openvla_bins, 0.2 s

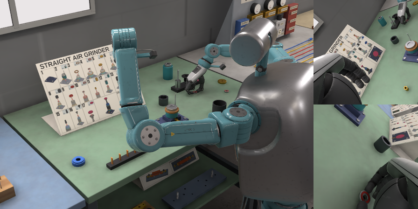R 181 -52 1902, 1 88 48, -87 24 -43, 9, tips 17 29 106, 18 63 108, 6 43 74. L -94 -64 1313, 2 88 48, 18 47 -86, 56, tips 15 -12 124, 21 -82 125, 4 -83 125. Base. Camera 861, -1 -88 -48

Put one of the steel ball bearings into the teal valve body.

128 128 128 128 128 128 0 129 134 125 129 123 125 128 127 125 128 128 128 128 128 128 149 128 128 128 128 128 128 128 128 128 128 128 128
